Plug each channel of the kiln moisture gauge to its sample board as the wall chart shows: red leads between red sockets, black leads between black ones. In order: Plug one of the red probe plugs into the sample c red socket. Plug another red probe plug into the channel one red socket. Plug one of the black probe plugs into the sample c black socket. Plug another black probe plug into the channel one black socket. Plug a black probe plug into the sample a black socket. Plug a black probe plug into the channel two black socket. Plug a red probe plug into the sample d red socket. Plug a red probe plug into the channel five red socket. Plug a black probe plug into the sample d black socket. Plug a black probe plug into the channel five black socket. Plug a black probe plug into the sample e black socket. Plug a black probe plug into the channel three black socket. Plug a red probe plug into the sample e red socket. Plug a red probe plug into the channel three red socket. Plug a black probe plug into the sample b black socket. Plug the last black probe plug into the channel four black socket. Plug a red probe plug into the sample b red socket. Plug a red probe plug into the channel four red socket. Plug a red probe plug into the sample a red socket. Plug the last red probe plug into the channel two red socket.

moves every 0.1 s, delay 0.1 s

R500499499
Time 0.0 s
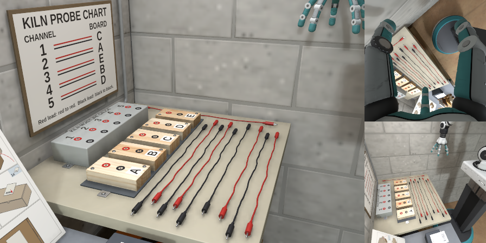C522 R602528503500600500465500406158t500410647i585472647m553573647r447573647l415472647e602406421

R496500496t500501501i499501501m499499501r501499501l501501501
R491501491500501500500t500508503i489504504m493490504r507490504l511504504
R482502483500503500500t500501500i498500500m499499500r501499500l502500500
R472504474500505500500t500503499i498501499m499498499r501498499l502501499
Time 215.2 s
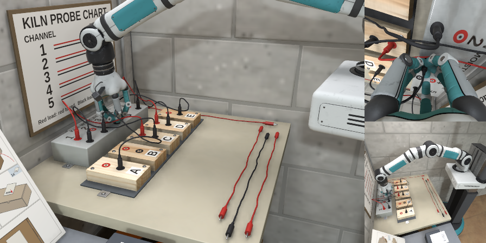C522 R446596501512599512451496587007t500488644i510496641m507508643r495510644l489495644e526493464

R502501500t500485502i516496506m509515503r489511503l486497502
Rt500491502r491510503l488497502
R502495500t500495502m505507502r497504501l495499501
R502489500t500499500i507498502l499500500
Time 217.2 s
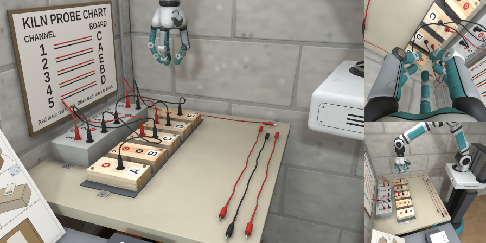C522 R494556509499600500419499559034t500475647i524492647m515520646r485520647l476492646e569443461

R553538510500487499500
R552539509500487500500
R552537509500487500500
R554534509500486499500
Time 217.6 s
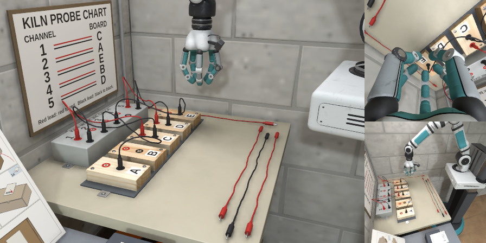C522 R516573513499600499409500541034t500475647i524492647m515520646r485520647l476492646e574442464

R557532509500486499500
R558531509501486500500
R558530509501486500500
R556530509500486500500
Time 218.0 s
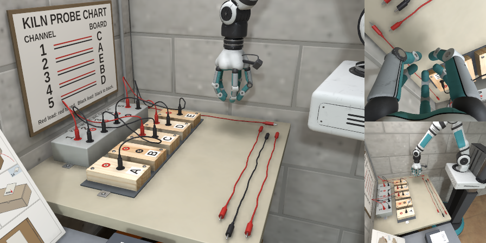C522 R538585517499600500403500523034t500475647i524492647m515520646r485520647l476492646e578442469

R548529509500487500500
R538527507501490499500
R524520503501494499500
R511513501
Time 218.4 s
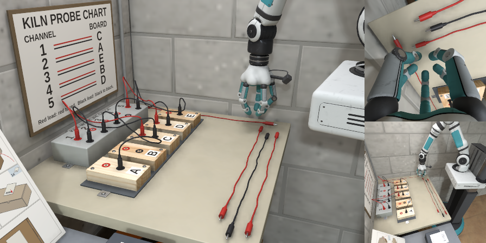C522 R557598520500600499400500506034t500475647i524492647m515520646r485520647l476492646e582445478

R504506500
hold
hold
hold
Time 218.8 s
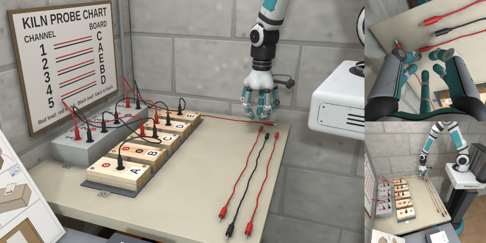C522 R559600521500600500400500505034t500475647i524492647m515520646r485520647l476492646e581447481

R502504498
R504509496
R506514495
R507516495
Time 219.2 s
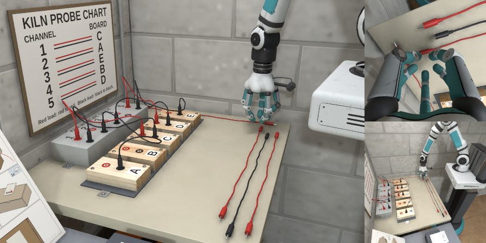C522 R560603520500600500400500505034t500475647i524492647m515520646r485520647l476492646e581448482

R507515496500501500500
R505513497
R503510498
R501508499
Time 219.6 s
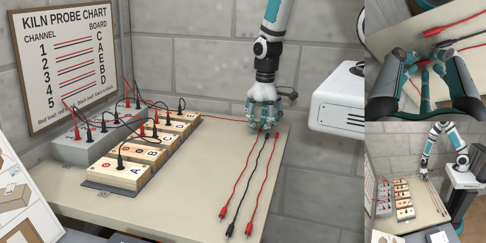C522 R562610518500600499400500506034t500475647i524492647m515520646r485520647l476492646e579452486

R500507500
R501507498
R501506497l497501503
Rt500502500i498501500m499499500r501499500l496500503
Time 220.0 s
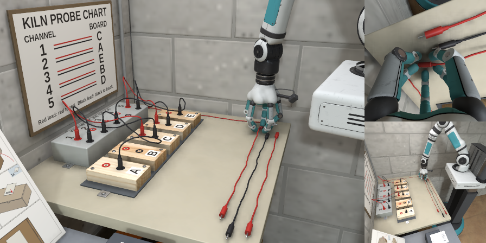C522 R562611519500600501400500507034t500475647i524492647m515520646r485520647l479492644e578453488

R501506496501500499500t500505500i495502500m497496500r503496500l499501503
R501507496503500498500t500508500i492503500m495494500r505493500l503502503
R500507496503500498500t500510500i492502500m494492500r506491500l506503503
R500507496503500498500t500505500m497496500r503495500l504502503
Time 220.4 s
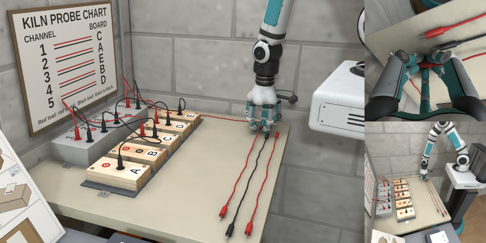C522 R562611519502600506400502507023t500481647i519494647m512517647r488516647l480492644e578453487

R501508496503500498500i497501499m499498499r501499499l498500501
R501509496503500499500t500502498i493503496m496494496r503496497l502502498
Rt500507495i486505492m493488492r507491493l510504494
R501508499t500512492i481507488m490483488r511485488l518507490
